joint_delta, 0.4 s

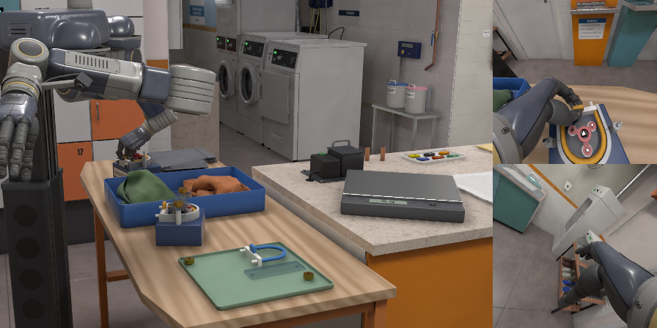R joints 36 90 76 123 -43 -85 -75, 82 -628 424, 0 -34 -94, 14 -93 34, 96, tips 15 -12 123, 21 106 124, 4 106 125, -13 107 122, -28 104 102. L joints 72 51 38 32 -75 -85 150, -24 732 111, -35 41 -84, 72 69 4, 5, tips 15 -37 125, 24 -56 127, 6 -58 125, -10 -43 55, -22 -42 50. Torso joints 706. Base. Camera 451 -1596 699, 0 97 -26, 100 1 1

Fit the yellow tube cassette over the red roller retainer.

R499500499500499500501500 L501502500495501500501502t500501500i500498500m500498500r500500500l500500500 B500500500
